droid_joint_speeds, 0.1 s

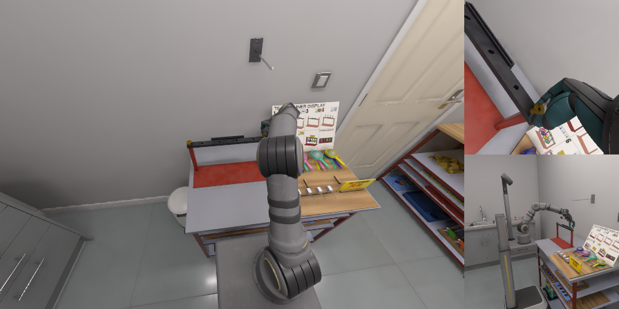R joints -13 33 -42 85 57 47 -61, 592 -97 1049, 0 0 -100, 98 20 0, 11, tips 12 21 104, 13 53 105, 5 36 61. Torso joints 582. Base. Head -8 47. Camera 19 148 1554, 67 -9 -73, -14 -99 0

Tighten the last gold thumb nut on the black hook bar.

[0.00, 0.00, 0.00, 0.00, 0.00, 0.00, 0.00, 0.81, -0.002, -0.022, 0.000, 0.000, 0.024, -0.001, 0.000, 0.000, 0.000, 0.000, 0.000, 0.000, 0.00, 0.00, 0.00]
